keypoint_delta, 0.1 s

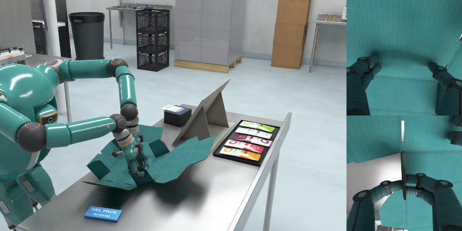R -105 736 1218, 41 91 1, 18 -9 98, 0, tips 0 -10 130, 12 6 132, -12 5 130. L -145 778 1380, 13 99 -4, 21 2 98, 95, tips 0 57 145, 12 -57 146, -12 -55 147. Base. Camera 797, 0 37 93, 100 -1 0

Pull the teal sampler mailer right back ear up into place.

R472504508511495499511495499t500515488i500487490m500489493 L501510501499498499502501507t500498500i500502501m500501500 B500500500
